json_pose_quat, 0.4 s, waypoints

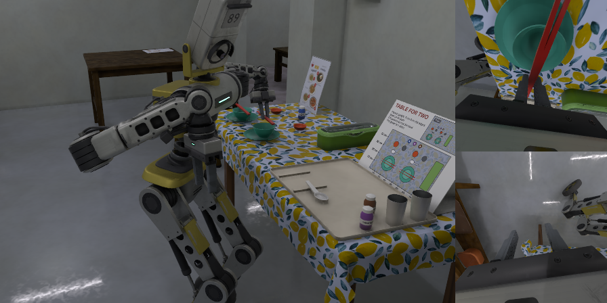R 270 -400 246, 8 -5 -100, -84 53 -9, 56. L 24 576 109, 30 -32 -90, 74 68 0, 13. Base. Camera 758 -1217 714, -43 82 -37, 89 46 -1
{"right": {"position": [0.270, -0.400, 0.246], "rotation": [0.024, -0.485, 0.873, -0.041], "gripper": 0.056}, "left": {"position": [0.024, 0.576, 0.109], "rotation": [0.208, 0.392, 0.892, -0.090], "gripper": 0.013}, "base": [0.000, 0.000, 0.000]}

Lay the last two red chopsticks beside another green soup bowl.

{"right": {"position": [0.270, -0.400, 0.247]}, "left": {"position": [0.020, 0.582, 0.066], "rotation": [0.208, 0.373, 0.900, -0.085], "gripper": 0.000}}
